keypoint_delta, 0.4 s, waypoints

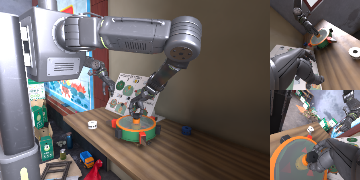R 13 289 749, 0 100 0, -79 0 61, 32, tips 12 16 104, 21 61 105, 6 62 106, -8 36 47, -18 35 43. L -164 246 980, 0 100 -1, -83 1 57, 33, tips 13 -8 104, 13 -70 105, 5 -36 62, -8 -34 55, -18 -33 50. Base. Camera 407, 0 21 98, 100 -2 0

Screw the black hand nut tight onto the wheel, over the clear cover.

R501500499468499497529499504t507530490i497483495m499485495r500499500l500500500 L500500500504499497496500502t500499500i500500500m500500499r500500500l500500499 B500500500
